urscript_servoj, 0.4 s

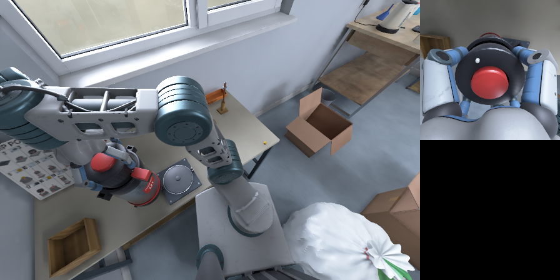R joints -30 -63 13 77 46 90 149, 241 441 357, 0 -1 -100, -20 -98 1, 123, tips 0 -70 158, 71 0 158, 0 72 158, -72 0 158. Torso joints 586. Base. Camera 10 154 784, 53 -8 -84, -14 -99 0
servoj([-0.5163, -1.1021, 0.2268, 1.3503, 0.7998, 1.5736, 2.5957])
rq_move(59)
set_thumb([0.000, -0.070, 0.158])
set_index([0.071, 0.000, 0.158])
set_middle([0.000, 0.072, 0.158])
set_ring([-0.072, 0.000, 0.158])
set_torso([0.586])
set_base([0.000, 0.000, 0.0000])

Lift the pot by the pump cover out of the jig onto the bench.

servoj([-0.6431, -0.9580, 0.3390, 1.2306, 0.6342, 1.5694, 2.4745])
rq_move(82)
set_thumb([0.000, -0.048, 0.158])
set_index([0.034, 0.001, 0.155])
set_middle([0.000, 0.035, 0.156])
set_ring([-0.034, 0.001, 0.155])
set_base([0.000, 0.000, -0.0004])
